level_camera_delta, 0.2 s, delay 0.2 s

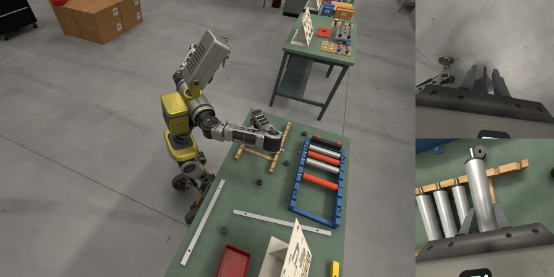R 368 1057 919, 34 93 -17, -45 0 -89, 37. L 128 999 1702, 1 100 0, 95 -1 33, 34. Base. Camera 1155, 2 74 67, 100 -2 0

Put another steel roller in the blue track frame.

R537451428500500500463 L500500500500500500500
